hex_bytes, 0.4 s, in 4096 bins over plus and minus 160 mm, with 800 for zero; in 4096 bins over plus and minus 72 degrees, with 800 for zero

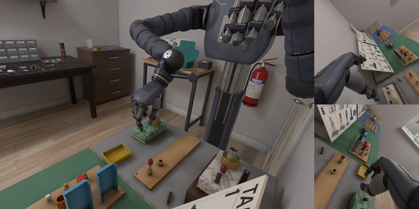R -17 290 448, -4 100 -1, -74 -4 -67, 12, tips 15 28 124, 15 66 125, 6 43 71, -10 41 62, -22 39 57. L 148 17 308, -11 98 -13, 63 17 75, 96, tips 15 12 123, 21 -106 124, 4 -106 125, -13 -107 122, -28 -104 102. Camera 404, 3 44 90, 100 -7 0

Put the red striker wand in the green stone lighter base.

BE4A2D913833814919DF18008008008008008008017FD8168007E28147FB80280C801800800800800800000800800800800800800800800800800800800800800800
